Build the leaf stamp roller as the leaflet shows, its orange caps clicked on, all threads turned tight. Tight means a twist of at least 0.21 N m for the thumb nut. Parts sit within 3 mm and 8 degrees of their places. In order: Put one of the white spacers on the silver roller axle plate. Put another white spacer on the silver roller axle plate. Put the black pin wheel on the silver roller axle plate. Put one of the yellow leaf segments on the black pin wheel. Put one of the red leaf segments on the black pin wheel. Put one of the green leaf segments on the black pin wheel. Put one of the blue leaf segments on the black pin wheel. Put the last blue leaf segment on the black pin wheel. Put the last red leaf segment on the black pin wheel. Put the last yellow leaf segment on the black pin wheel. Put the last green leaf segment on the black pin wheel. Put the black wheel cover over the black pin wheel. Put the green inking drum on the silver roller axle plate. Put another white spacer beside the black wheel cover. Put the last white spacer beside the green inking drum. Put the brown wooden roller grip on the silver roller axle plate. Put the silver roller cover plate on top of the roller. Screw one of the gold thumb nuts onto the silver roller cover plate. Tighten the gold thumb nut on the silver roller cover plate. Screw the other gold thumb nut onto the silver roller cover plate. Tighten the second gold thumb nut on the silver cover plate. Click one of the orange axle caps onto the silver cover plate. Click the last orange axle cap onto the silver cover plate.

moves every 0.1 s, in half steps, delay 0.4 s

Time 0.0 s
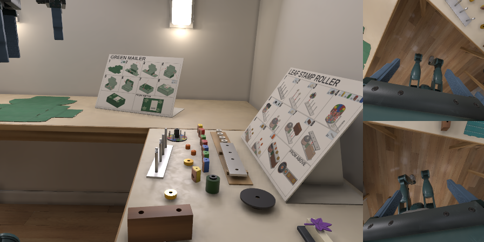C516 R424505365500600500540500408110e435462291 L415497438499600500540501408110e358454484

hold
B503502497
B511506491
B521512482
B532518473
B541522465
B549526458
B554528454
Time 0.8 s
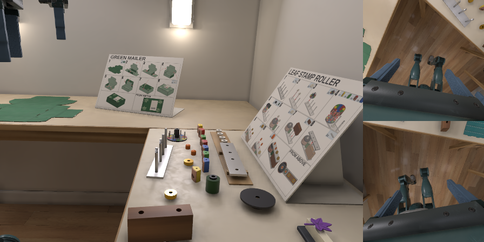C516 R426505366500600500538500408110e435462292 L418496439500600501538501408110e360454485

B557529452
B558529452
B556529453
B553528455
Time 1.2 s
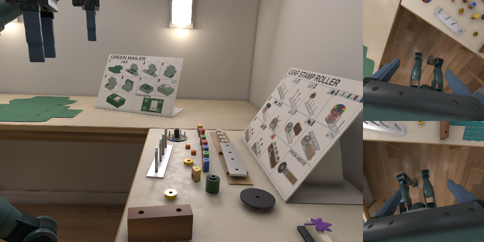C516 R439505373500600500528500404110e439462297 L439497446499600501528501404110e384454497

B546525460
B539521466
B530516474
B520510483
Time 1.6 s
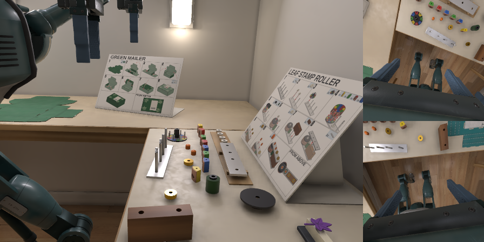C516 R457505379500600500514500401110e446462304 L467497451499600501513501401110e420454510

B509505492
hold
hold
hold
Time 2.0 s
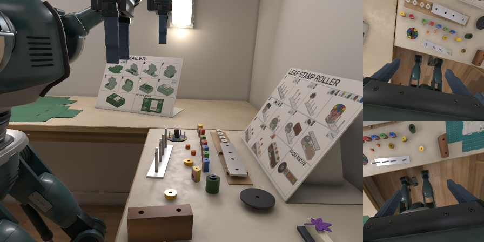C516 R469505382500600500504500400110e451462308 L486497452499600501504501400110e447454516

hold
hold
hold
L513500502500494500460
